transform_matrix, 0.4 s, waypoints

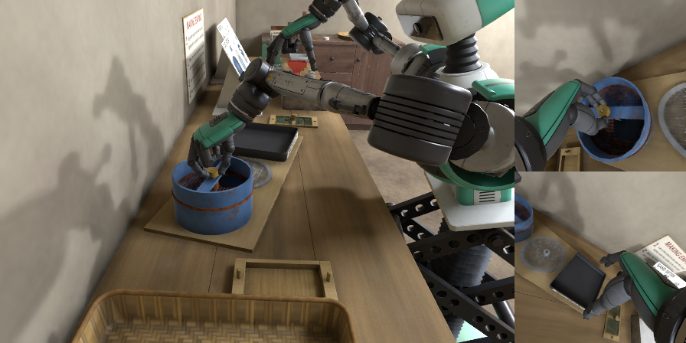R 474 -151 267, 0 0 -100, 100 0 0, 96, tips 15 -12 123, 24 105 124, 6 106 125, -10 40 67, -22 39 60. L 598 206 117, 0 -1 -100, -92 -38 0, 18, tips 14 -30 124, 23 -64 125, 6 -62 124, -10 -42 56, -22 -41 51. Base. Camera 391 866 486, 15 -87 -48, -98 -18 2
right matrix: 0.001 1.000 -0.001 0.474 1.000 -0.001 -0.001 -0.151 -0.001 -0.001 -1.000 0.267; gripper: 0.096; thumb: 0.015 -0.012 0.123; index: 0.024 0.105 0.124; middle: 0.006 0.106 0.125; ring: -0.010 0.040 0.067; little: -0.022 0.039 0.060
left matrix: 0.381 -0.925 0.003 0.598 -0.924 -0.381 -0.010 0.206 0.010 0.001 -1.000 0.117; gripper: 0.018; thumb: 0.014 -0.030 0.124; index: 0.023 -0.064 0.125; middle: 0.006 -0.062 0.124; ring: -0.010 -0.042 0.056; little: -0.022 -0.041 0.051
base: 0.000 0.000 0.000

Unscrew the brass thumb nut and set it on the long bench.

right matrix: 0.001 1.000 -0.001 0.474 1.000 -0.001 0.000 -0.151 0.000 -0.001 -1.000 0.267; index: 0.023 0.106 0.124; ring: -0.010 0.041 0.066; little: -0.021 0.039 0.059
left matrix: 0.966 -0.257 0.010 0.599 -0.257 -0.967 0.000 0.204 0.010 -0.003 -1.000 0.118; gripper: 0.003; thumb: 0.017 -0.045 0.120; index: 0.022 -0.056 0.123; middle: 0.006 -0.056 0.122; ring: -0.011 -0.043 0.056; little: -0.021 -0.041 0.051
